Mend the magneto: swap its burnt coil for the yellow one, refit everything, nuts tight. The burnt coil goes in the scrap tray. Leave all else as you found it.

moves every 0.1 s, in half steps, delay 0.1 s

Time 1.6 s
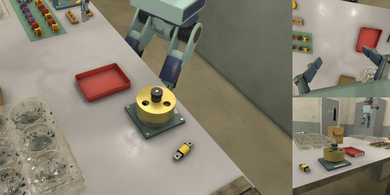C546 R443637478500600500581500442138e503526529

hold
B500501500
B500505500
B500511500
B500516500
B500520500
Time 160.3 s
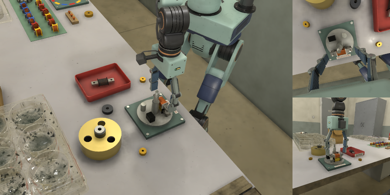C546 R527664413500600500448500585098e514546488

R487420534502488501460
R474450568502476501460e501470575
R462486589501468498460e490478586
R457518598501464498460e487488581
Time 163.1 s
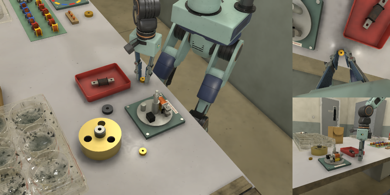C546 R511682453500600500409500542022e502549514

hold
hold
hold
R500476500500496500500
R501452498500492500500
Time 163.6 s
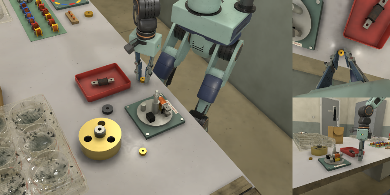C546 R511682453500600500409500542021e502549514

R505432489500484500500
R511424474500478500500
R520434449500474500500
R527450429501474498500e494512469
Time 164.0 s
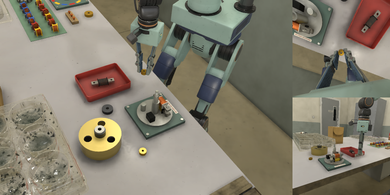C546 R512667449499600500404500529021e507543518

R530458417501476498500e488520451
R530464419500476500500
R530464419500478500500
R527468429500480500500
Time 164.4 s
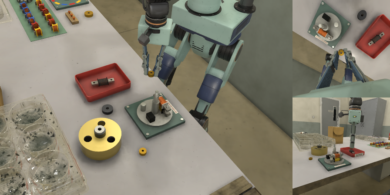C546 R518659433500600500401500512021e505546510

R522474442498484499500
R515482460498488501500
R507492481
R502498494
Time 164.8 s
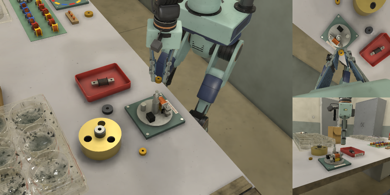C546 R523653420500600500400500499021e506549500

hold
hold
R500520500
R498540499
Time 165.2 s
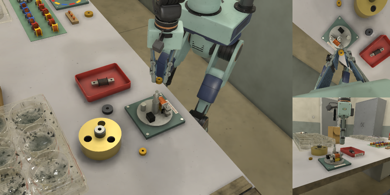C546 R523653420500600500400500499021e506549500

R498548499
R499544502
R500534500
R498524499
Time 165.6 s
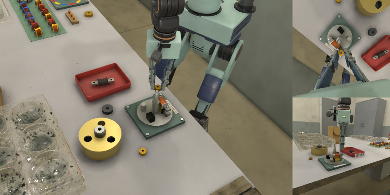C546 R523663420500600500400500499021e503553496

R500518500
R500514500
R500510500
hold
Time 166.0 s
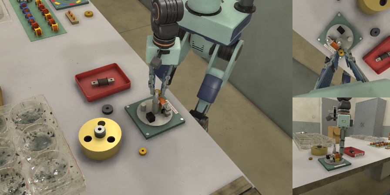C546 R523667420500600500400500499021e503554495

hold
R498502499500548500500
R498502499500596500500e527476491
R498502499499616502500
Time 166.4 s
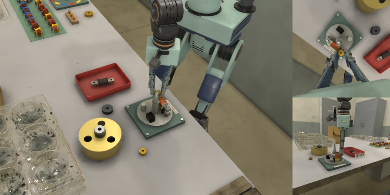C546 R523667420500600500403500523021e506552494

R498502499499618502500
R498502499499616502500
R498500499499618502500
R498500501499616502500
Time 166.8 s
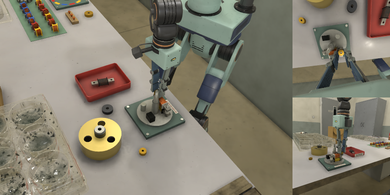C546 R523667420500600500446500584021e512547492

R498500501499616502500e535478486
R498500501499618502500
R498500501499618502500
R498500501499616502500
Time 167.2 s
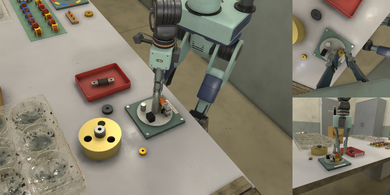C546 R523667420500600500530500595021e520542489

R498500501499616502500
R498500501500614500500
R498500501500616500500
R499500502501616502500
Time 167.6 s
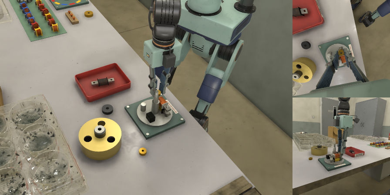C546 R523667420501600499596499529021e530538485

R499500502501618502500
R499500502500618500500
R499500502500616500500
R499500502502616501500
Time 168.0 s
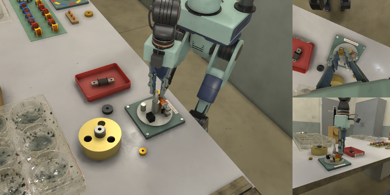C546 R522667420500600499583499444021e538536482

R499500502502616501500
R499500502499616502500e525498490
R499500502499616502500
R500500500500614500500
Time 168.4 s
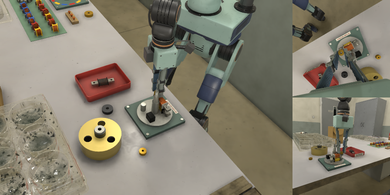C546 R522667420500600499510499401021e544535479

R500500500500618500500
R500500500500618500500
R500500500500616500500
R500500500500616500500
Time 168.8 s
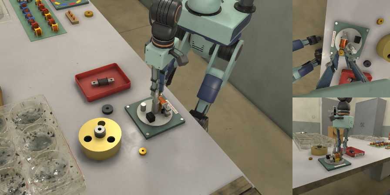C546 R522667420500600500430500429021e550535476

R500500500502616501500
R501500498502616501500
R501500498500606500500
R501500498500568500500
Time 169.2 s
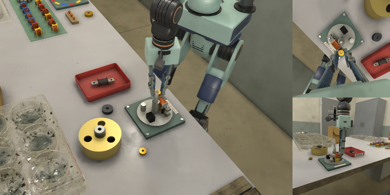C546 R522667420500600500400500497021e555536474

hold
R498500499500504500500
hold
R498500499500500500510
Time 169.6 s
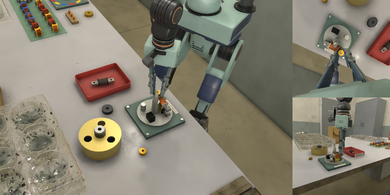C546 R522667420500600500404500527021e558536472

R499500498500500500507
hold
hold
R501500502500490500500
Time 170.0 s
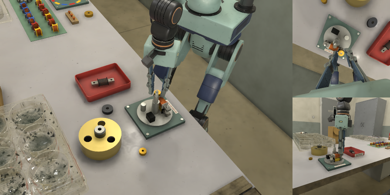C546 R522667420500600500404500527029e558536472

R501500502500450500500
R500500500500408500500
R500500500500388500500
R500498500500384500500e464496517
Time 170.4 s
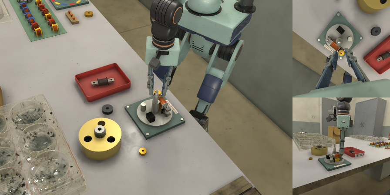C546 R522667420500600500402500481029e554536474

R500498500500382500500
R500500500500382500500
R500500500501384498500
R500500500501384498500
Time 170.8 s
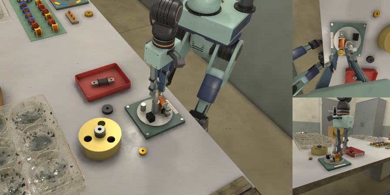C546 R522667420499600500442500418029e549535477

R500500500500386500500
R500500500500386500500
R500500500501386498500
R500502500501384498500
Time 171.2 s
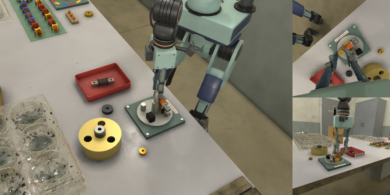C546 R522667420500600500537500407029e541536480

R500500500500384500500
R500500500500386500500e463506515
R500500500501384498500
R499502502501384498500
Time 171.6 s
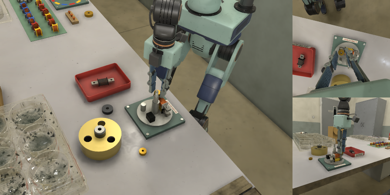C546 R522667420500600500595500468029e533537483

R500500500500384500500
R500500500500382500500
R500500500500386500500
R500500500500386500500
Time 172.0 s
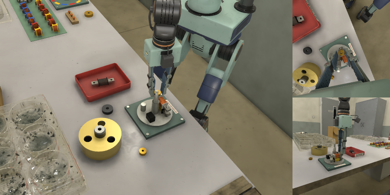C546 R522667420500600500590500543029e528538486

R500502500502384501500e459520514
R500502500502384501500
R500500500501384498500
R502500501501386498500
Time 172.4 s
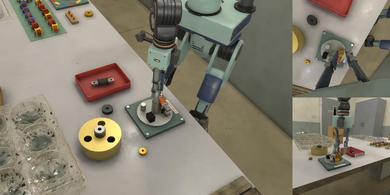C546 R522667420500600500525500597029e520542489

R500502500500386500500
R500502500500384500500
R500502500500386500500
R500502500501384498500e455536515
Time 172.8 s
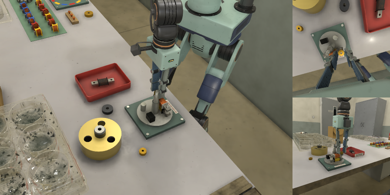C546 R523667420500600500442500582029e512547492

R500502500502382499500
R500500500500392500484
R500500500500434500500
R499500502500478500500
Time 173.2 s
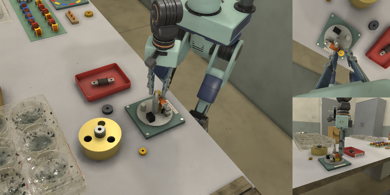C546 R523667420500600500400500509028e503554494

R500500500500496500500
hold
hold
hold
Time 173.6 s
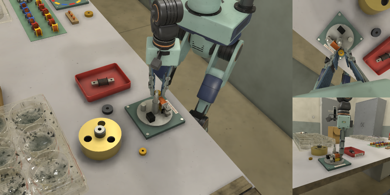C546 R523667420500600500400500499022e503555495

hold
R500500500500550500500
R500500500500598500500
R500500500500614500500e534470488
R500500500499614502500
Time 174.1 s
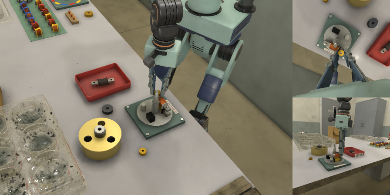C546 R523667420500600500406500535022e506552494

R500500500499618502500
R498500499499616502500
R498500499499616502500
R498500499499616502500
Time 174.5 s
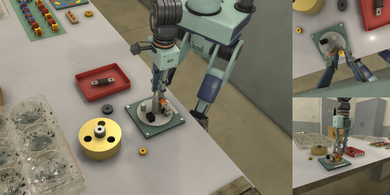C546 R523667420500600500476500597022e517544490

R498500499499616502500e535480486
R498500501499616502500
R498500501499614502500
R499500502499614502500
